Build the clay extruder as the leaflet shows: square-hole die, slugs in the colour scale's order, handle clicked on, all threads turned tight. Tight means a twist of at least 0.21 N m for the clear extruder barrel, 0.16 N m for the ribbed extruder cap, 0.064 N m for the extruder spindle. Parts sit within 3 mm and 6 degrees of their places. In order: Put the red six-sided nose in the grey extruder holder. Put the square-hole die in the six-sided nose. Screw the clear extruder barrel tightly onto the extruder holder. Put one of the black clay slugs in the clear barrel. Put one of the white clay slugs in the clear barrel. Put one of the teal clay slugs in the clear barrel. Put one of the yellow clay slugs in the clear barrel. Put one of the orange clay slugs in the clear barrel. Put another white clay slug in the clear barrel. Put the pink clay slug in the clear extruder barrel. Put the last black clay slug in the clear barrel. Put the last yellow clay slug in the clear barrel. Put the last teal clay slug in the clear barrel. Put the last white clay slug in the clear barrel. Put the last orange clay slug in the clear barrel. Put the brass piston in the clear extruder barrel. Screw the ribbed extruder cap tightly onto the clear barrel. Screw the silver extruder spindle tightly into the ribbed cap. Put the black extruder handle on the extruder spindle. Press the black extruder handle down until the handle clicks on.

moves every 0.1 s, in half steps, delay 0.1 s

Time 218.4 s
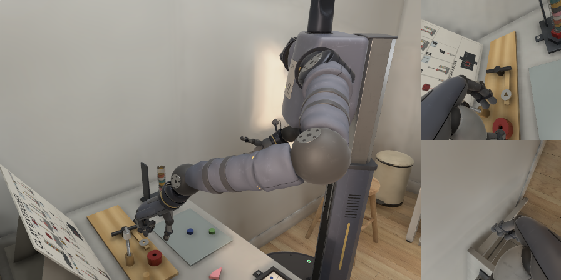C523 R534636553403489478483595527096t515488623i521606624m504606625r487607622l472604602e652582574 L467639418500600500591500459043t515482624i523424625m506423625r490460566l479461559e548556366

L495536487
L501520498
hold
L499500502
hold
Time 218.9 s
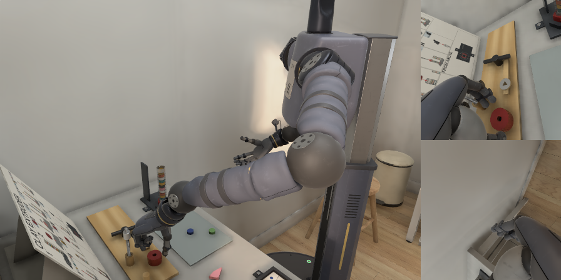C523 R534636553403489478483595527096t515488623i521606624m504606625r487607622l472604602e652582574 L466646414500600500591500458048t515484624i523422625m506422625r490460566l479461560e547558367

hold
L500502500500496500500
L499506502500490500500
L499512502500488500500
L497516501500490500500e493508505
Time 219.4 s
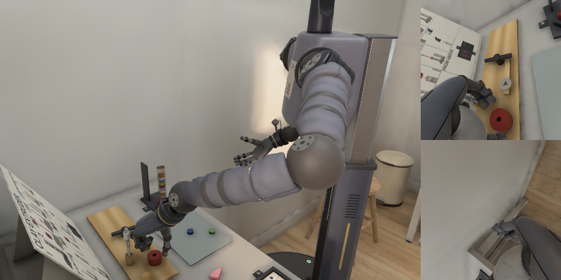C523 R534636553403489478483595527096t515488623i521606624m504606625r487607622l472604602e652582574 L465647415500600500592500462048t515484624i523422625m506422625r490460566l479461560e546559367

L499520502500494500500
L499520502
L500518500
L501512498
L502508501
